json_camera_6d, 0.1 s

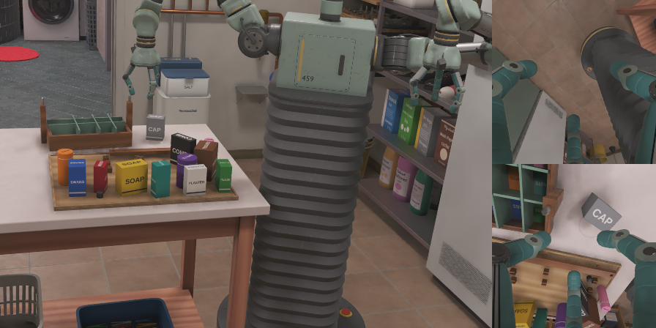R -328 -233 2127, -8 93 36, 100 6 7, 60, tips 0 -38 146, 33 19 147, -33 19 147. L 481 -160 1683, -8 93 37, -97 1 -23, 92, tips 0 53 146, 47 -27 147, -46 -27 147. Base. Camera 1648, 8 -93 -37
{"right": {"position": [-0.328, -0.233, 2.127], "rotation": [-0.039, -0.369, 0.929, 0.996, 0.064, 0.067], "gripper": 0.060, "thumb": [0.000, -0.038, 0.146], "index": [0.033, 0.019, 0.147], "middle": [-0.033, 0.019, 0.147]}, "left": {"position": [0.481, -0.160, 1.683], "rotation": [0.216, 0.379, -0.900, -0.973, 0.006, -0.230], "gripper": 0.092, "thumb": [0.000, 0.053, 0.146], "index": [0.047, -0.027, 0.147], "middle": [-0.046, -0.027, 0.147]}, "base": [0.000, 0.000, 0.000]}

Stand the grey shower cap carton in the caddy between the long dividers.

{"right": {"position": [-0.314, -0.237, 2.146], "rotation": [-0.004, -0.367, 0.930, 0.997, 0.076, 0.034], "gripper": 0.060, "thumb": [0.000, -0.038, 0.146], "index": [0.033, 0.019, 0.146], "middle": [-0.033, 0.019, 0.146]}, "left": {"position": [0.482, -0.160, 1.684], "rotation": [0.215, 0.378, -0.900, -0.973, 0.006, -0.230], "gripper": 0.092, "thumb": [0.000, 0.053, 0.146], "index": [0.047, -0.027, 0.147], "middle": [-0.047, -0.027, 0.147]}, "base": [0.000, 0.000, 0.000]}
